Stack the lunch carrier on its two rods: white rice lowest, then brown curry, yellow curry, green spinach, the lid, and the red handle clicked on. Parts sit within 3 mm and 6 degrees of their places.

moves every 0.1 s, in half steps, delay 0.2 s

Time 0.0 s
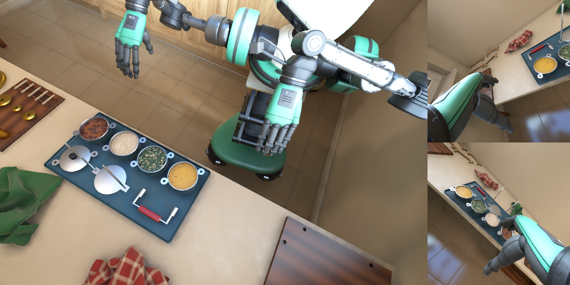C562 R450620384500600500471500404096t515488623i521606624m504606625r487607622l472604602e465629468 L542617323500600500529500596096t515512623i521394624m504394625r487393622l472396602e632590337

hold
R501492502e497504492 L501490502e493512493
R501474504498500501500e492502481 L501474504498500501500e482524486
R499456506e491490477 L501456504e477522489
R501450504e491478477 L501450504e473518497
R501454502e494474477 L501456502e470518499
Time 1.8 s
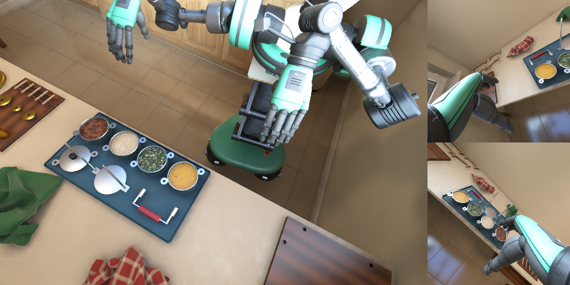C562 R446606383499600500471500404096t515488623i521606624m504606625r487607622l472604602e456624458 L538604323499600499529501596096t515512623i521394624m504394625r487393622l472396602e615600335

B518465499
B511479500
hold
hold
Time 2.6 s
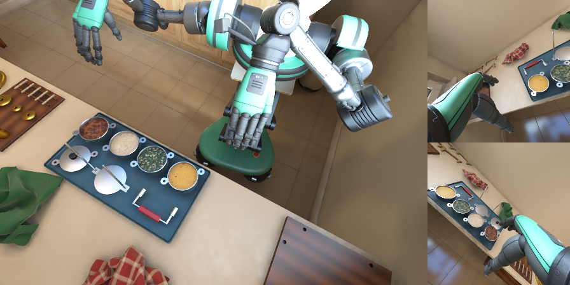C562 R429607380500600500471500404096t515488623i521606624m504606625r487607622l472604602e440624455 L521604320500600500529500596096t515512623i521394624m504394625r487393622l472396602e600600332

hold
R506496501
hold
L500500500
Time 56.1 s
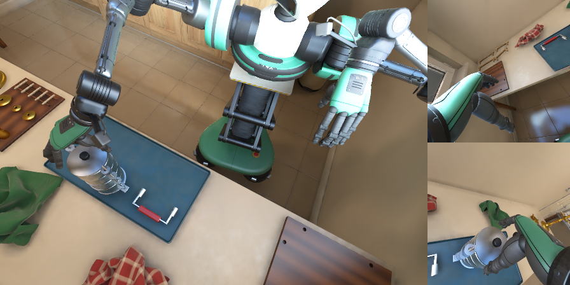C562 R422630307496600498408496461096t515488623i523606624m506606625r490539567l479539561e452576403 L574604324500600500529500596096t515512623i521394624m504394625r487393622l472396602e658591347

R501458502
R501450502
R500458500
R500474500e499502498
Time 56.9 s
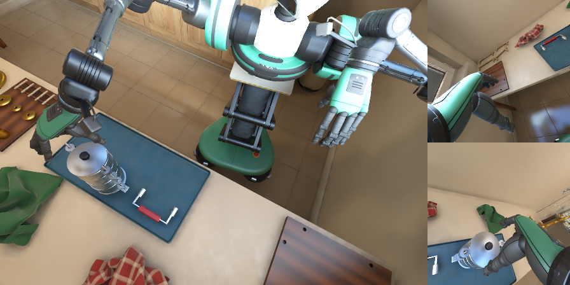C562 R422619307496600498408496461096t515488623i523606624m506606625r490540566l479539560e453574403 L573604324500600500529500596096t515512623i521394624m504394625r487393622l472396602e659591347

B500500502
B500500513
B500500531
R503498500 B500500548
B500500558
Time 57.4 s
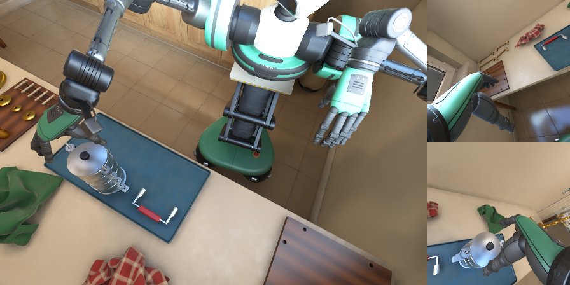C562 R425619303496600498409496459096t515488623i523606624m506606625r490540566l479539560e455574398 L576604324500600500526500596096t515512623i521394624m504394625r487393622l472396602e662591351

B500500560
B500500555
B500500543
B500500526
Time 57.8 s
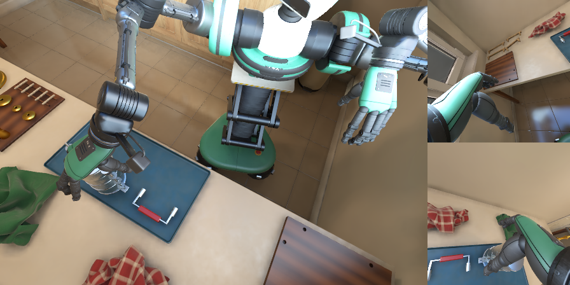C562 R450619281497600497417496444096t515488623i523606624m506606625r490540566l479539560e463574380 L595605327500600500510500600096t515512623i521394624m504394625r487393622l472396602e675591368

hold
hold
hold
hold
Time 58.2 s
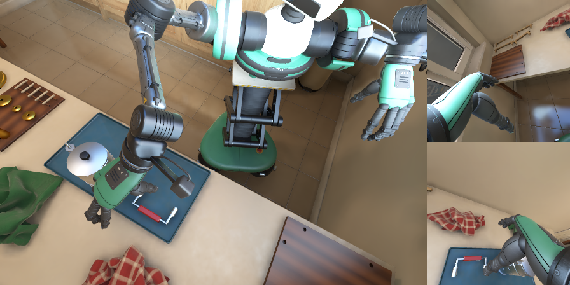C562 R460619274497600497421495439096t515488623i523606624m506606625r490540566l479539560e465574375 L602604330500600500503500600096t515512623i521394624m504394625r487393622l472396602e678591373

hold
R501516504500496500500t500502501i500498501m500498500
R499538508500490500500t500508501i500492501m500492500
R497568512502480499500t500511501i500489501m500488500
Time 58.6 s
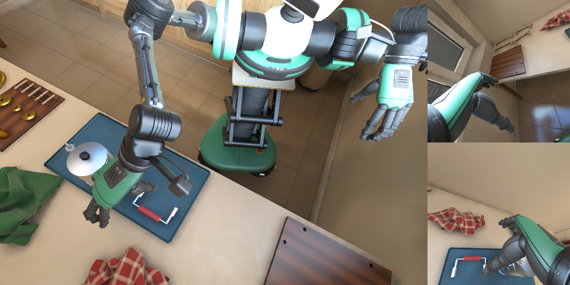C562 R460619274497600497421495438096t515488623i523606624m506606625r490540566l479539560e465574375 L602604330500600500503500600096t515512623i521394624m504394625r487393622l472396602e678591373

R498592514502474499500t500512501i501488500m500488500
R498608514502470499500t500513500i501489500m500488500
R499610513503468498500t500512500i500489500m500488500
R501608512503468498500t500512500i500488500m500488500
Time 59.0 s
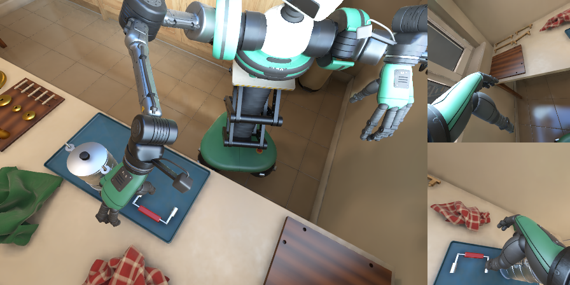C562 R460635277497600498432497427077t515500624i524592625m506593625r490540566l479539560e458580379 L602604330500600500503500600096t515512623i521394624m504394625r487393622l472396602e678591373

R500604510502472499500t500512500i500489500m500488500
R499580506500478497500t500511500i500489500m500489500
R500552503500486497500t500502500i500498500m500498500r500500499
R498522501500494500500t501511498i499494499m500494498r500500498l500501498
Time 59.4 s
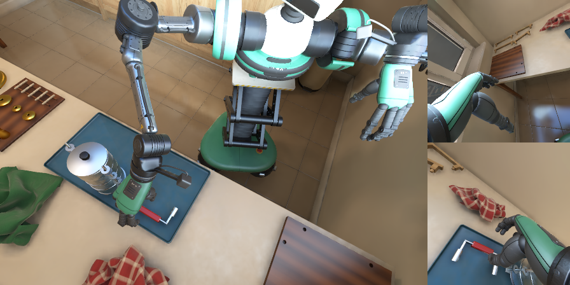C562 R460659279499600500449499414048t515515625i524578626m506578625r490540566l479539560e453588380 L602604330500600500503500600096t515512623i521394624m504394625r487393622l472396602e678591373

Rt500501500i500498500m500498500r499500500l500501500
Rt500505499i500496499m500496499
Rt501513497i499491498m500492498r500500498l501500499
R500500500t500503500i500498500m500499500r501500500l501499500
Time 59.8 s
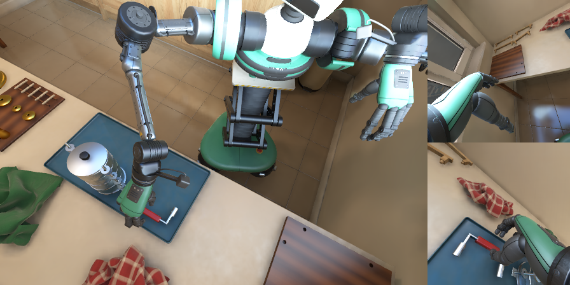C562 R460663279499600500453500412035t515522624i523572625m506572625r490540565l478540559e453589380 L602604330500600500503500600096t515512623i521394624m504394625r487393622l472396602e678591373

R502510499t500496501i500503501m500502501
R503522500t499494502i501503501m500502502l500500501
R501536502t500502500i500499500m500498500
R501548502t500500501i500499500m500499500
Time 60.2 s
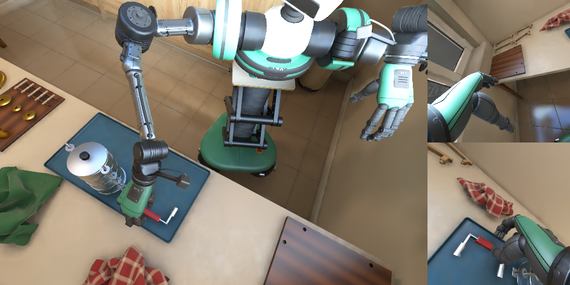C562 R460665279499600500453500412031t515525624i523570625m506571625r491540566l479539559e453590380 L602604330500600500503500600096t515512623i521394624m504394625r487393622l472396602e678591373

R500542500t500508498i500497499m500497499
R500530500t500501500i500498500m500498500
R500514500t500504500i500497500m500496500
R501508502i500498501m500497501
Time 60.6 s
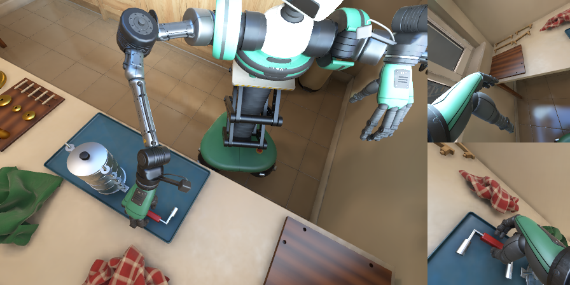C562 R460673279499600500453500412025t515528624i524568625m506568624r491540566l479539559e454592377 L602604329500600500503500600096t515512623i521394624m504394625r487393622l472396602e678591373

Ri500497501m500496501
Rt500503500i500496500m500496500
Rt500504500i500494500m500495500
Ri500494500m500495500
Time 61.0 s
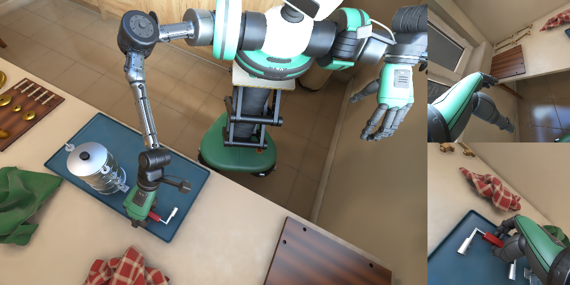C562 R460675279499600500453499412020t515530624i524565626m506564625r491540566l479539559e454592377 L602604330500600500503500600096t515512623i521394624m504394625r487393622l472396602e678591373

Rt500502500i500495500m500500499
Rt501509497i499496498m500496498
Rt503527489i498488495m499487494r499500498l500500498
Rt506542477i496480490m499480489r499500497
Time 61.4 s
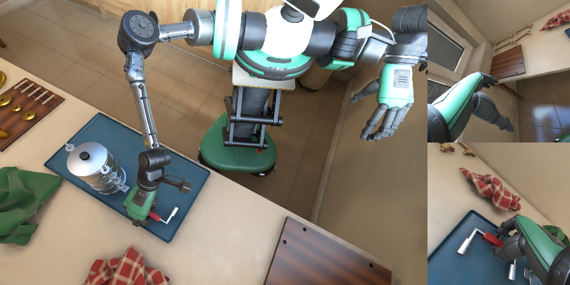C562 R460674279499600500453499412016t515531625i524561626m506562625r491540566l479539559e454592377 L602604330500600500503500600096t515512623i521394624m504394625r487393622l472396602e678591373

Rt507545474i496477489m499478488l501500497
Rt506544474i497476489m498478488r500500497
R500498500r500500497l501501498
R500484500i495477489l500500498
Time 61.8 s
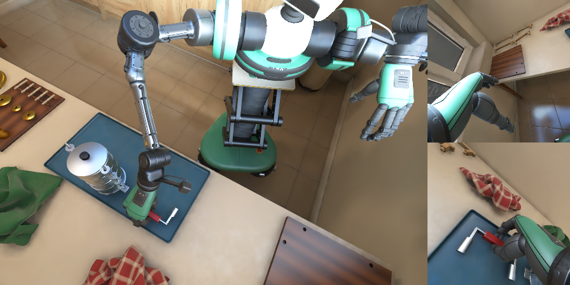C562 R460675279499600500453500412011t516534624i525560625m506560625r490540563l479539557e454592377 L602604330500600500503500600096t515512623i521394624m504394625r487393622l472396602e678591373

R500464500496500501500r500500497l500500498
R501436502485500506500
R502414506475500513500r500501497l500501498e476484545
R502406506470500517500e473490549
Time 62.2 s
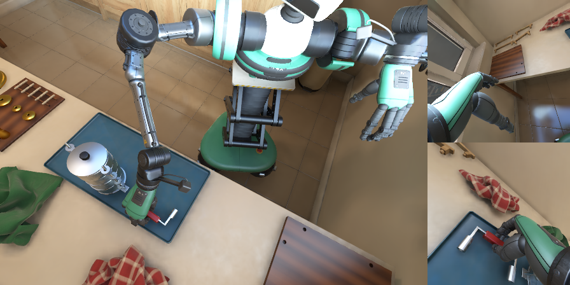C562 R460670279499600497453497412011t515534624i520561625m505559624r490540560l479540554e452590380 L602605329500600500503500600096t515512623i521394624m504394625r487393622l472396602e678591373

R500410507468500518500
R502414506468500518500r500501498l500501498
R502412506466500517500
R502412506466500517500
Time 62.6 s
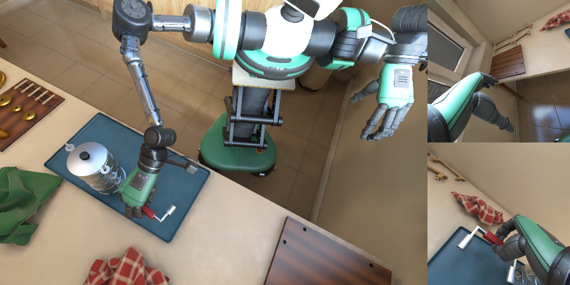C562 R460651280486596476455472415011t515534624i520561625m505559624r490541557l478541552e447589390 L602604330500600500503500600096t515512623i521394624m504394625r487393622l472396602e678591373

R502414506467502516500t505543475r500502499
R499418506468502518500
R494422509467500519500
R489432515467500519500
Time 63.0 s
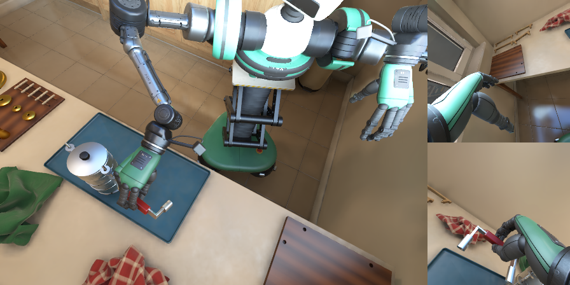C562 R460632280475585453460447425011t515534624i520561625m505559624r490543556l478541551e444590397 L602604330500600500503500600096t515512623i521394624m504394625r487393622l472396602e678591373

R482440520467500516500
R474450526467500516500
R465460530466500517500t504543475m500480489
R457470536467500519500
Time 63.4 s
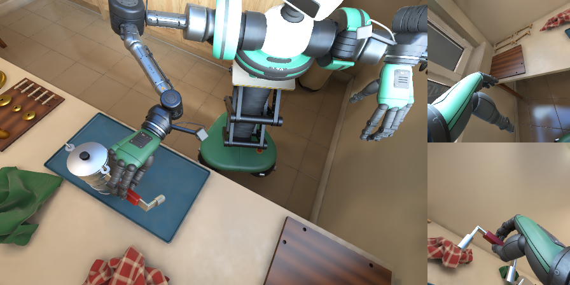C562 R457617282465567434469426441011t515534624i520561625m505559624r490543555l478541551e441596405 L602604329500600500503500600096t515512623i521394624m504394625r487393622l472396602e678591373

R450480541467500519500
R442488546466500517500
R436496551466502517500
R431502555467502519500e510582569
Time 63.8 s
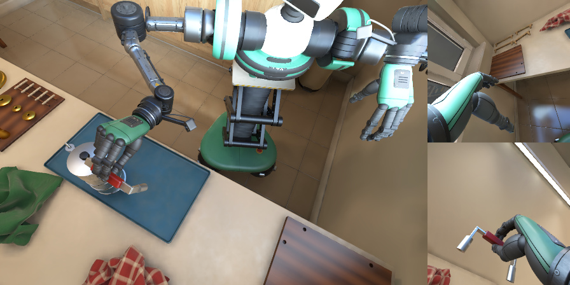C562 R448611290458544421480410461011t515534624i521560625m507559624r490543555l478541551e438612418 L602604329500600500503500600096t515512623i521394624m504394625r487393622l472396602e678591373

R429506556467500519500e517572564
R431506555467500519500e520560555
R436506551468500518500e519548540
R454504538476500515500t503543475e513528525
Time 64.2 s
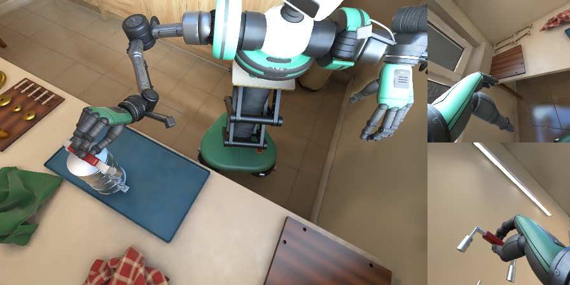C562 R433611301453518413492402484011t515534624i521560625m507559624r490543555l478541551e441628431 L602604330500600500503500600096t515512623i521394624m504394625r487393622l472396602e678591373

R471504525484500509500
R487498512
hold
R500496500498500501500
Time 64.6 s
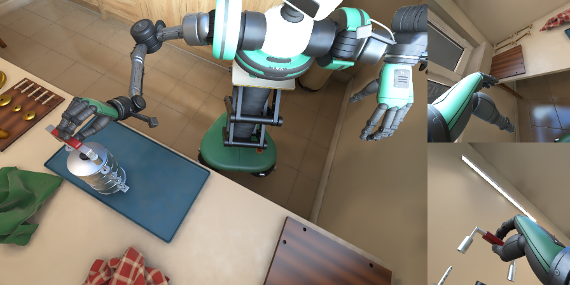C562 R424611308452500412500400500011t514534624i521560625m507560625r490543555l478541551e443633435 L602604330500600500503500600096t515512623i521394624m504394625r487393622l472396602e678591373

hold
hold
R506510495501500502500
R511522492504498502500
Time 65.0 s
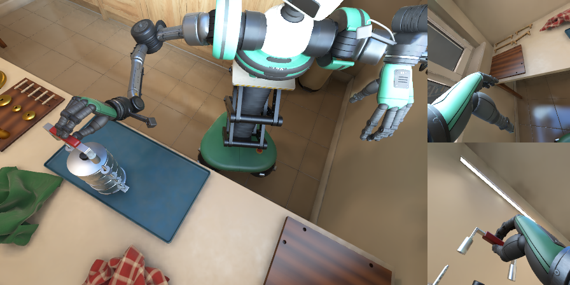C562 R424611308453499412501400500011t514534624i521560625m507560625r490543555l478541551e443633435 L602604330500600500503500600096t515512623i521394624m504394625r487393622l472396602e678591373

R507528493
R502526499
R500522500
R500520500
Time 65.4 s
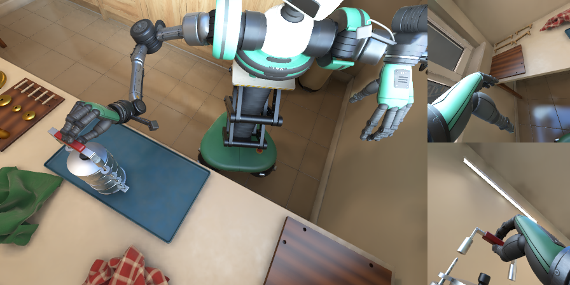C562 R425616307453501412501400499011t514534624i521560625m507560625r490543555l478541551e443632434 L602604329500600500503500600096t515512623i521394624m504394625r487393622l472396602e678591373

R500520500m498478488
R501516502
R501510502501500502500
Rm501479489
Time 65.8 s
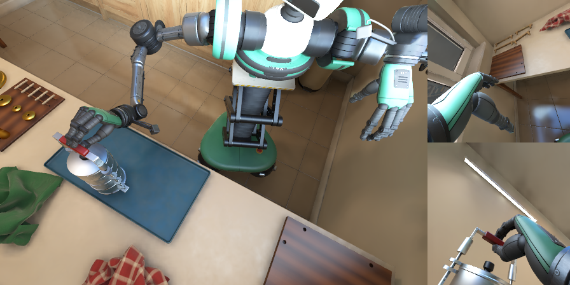C562 R425620307453500412501400499011t514534624i520560625m505560625r490543555l478541551e443632433 L602604330500600500503500600096t515512623i521394624m504394625r487393622l472396602e678591373

hold
hold
R500508500e496492495
R500518500
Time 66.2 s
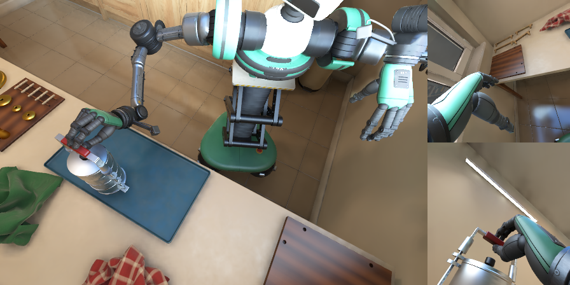C562 R425621307453500412502400498011t513534623i520560625m504560625r490543555l478541551e443632433 L602604330500600500503500600096t515512623i521394624m504394625r487393622l472396602e678591373

R500524500501500502500
R500534500
R499540498t504540477i499473487m501476487
R499540498504498499500t509540475i499472488
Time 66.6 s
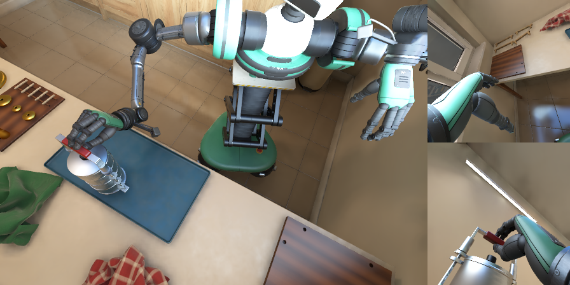C562 R426623307453498412504400500011t513537623i520564626m503563626r490543555l478541551e442631432 L602604330500600500503500600096t515512623i521394624m504394625r487393622l472396602e678591373

R499526498
R502508496509500499500
R504496495
R505488496
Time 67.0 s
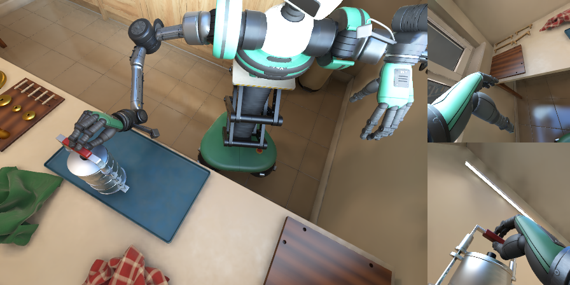C562 R425623307453498412504400500011t517539623i526565626m508565626r490543555l478541551e442631432 L602605330500600500503500600096t515512623i521394624m504394625r487393622l472396602e678591373

R503490498t505541474i493474489m497475487
Rt505542474i494477489m497478488
hold
Ri490480491m498480490
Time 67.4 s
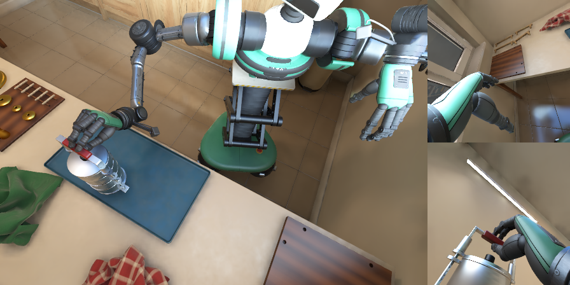C562 R425622307453500412504400498011t518534624i531560625m507560625r490543555l478541551e442632433 L602604330500600500503500600096t515512623i521394624m504394625r487393622l472396602e678591373

hold
R503492500
R503488500
hold
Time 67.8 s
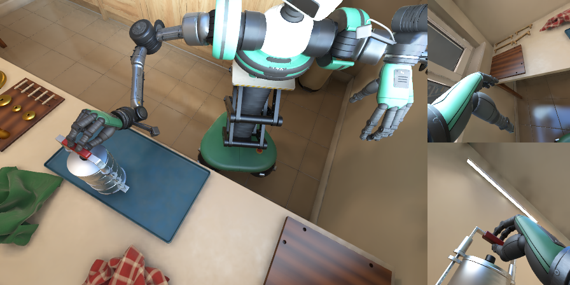C562 R425622307453501412503400497011t516534624i527560625m503560625r490543555l478541551e443632433 L602604330500600500503500600096t515512623i521394624m504394625r487393622l472396602e678591373

hold
R503490500t507545473i493479491
hold
R503490500
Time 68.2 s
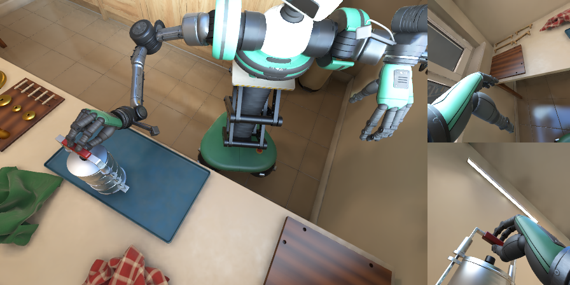C562 R425622307453501412504400497011t515533624i524559625m503559625r490543555l478541551e443632434 L601604329500600500503500600096t515512623i521394624m504394625r487393622l472396602e678591373

hold
hold
R502498503t504533485i503485494m503487493e496492498
R502502503t501508498i501497499m501497499
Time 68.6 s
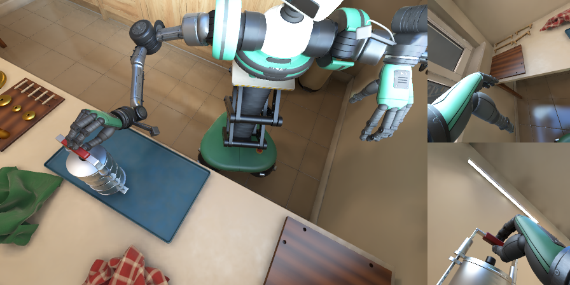C562 R425622307453501411504400497011t513532624i516558624m502558625r490543555l478541551e442632433 L601604329500600500503500600096t515512623i521394624m504394625r487393622l472396602e678591373

R501504502t500499500i499501500m499501500
Ri499501500m498501500
Rt500499500i499502500m499502500
R501504502t500499500i499502500m499502500
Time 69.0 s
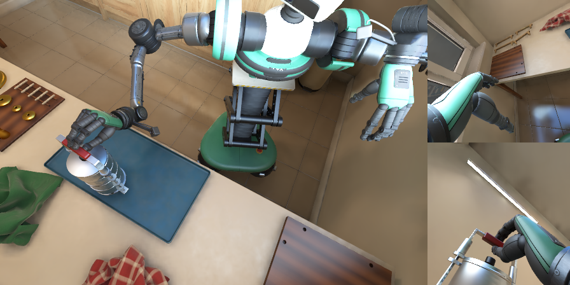C562 R426622307453500412504400498016t514529624i516560625m502560625r490543555l478541551e442631433 L602604329500600500503500600096t515512623i521394624m504394625r487393622l472396602e678591373

R505502511t500494500i501509500m500508500r500498504l500499503
R512500523t501492500i504512501m502510500
R520496542t501494500i504509500r500498507l501498506
R528490556i504503500m503504500
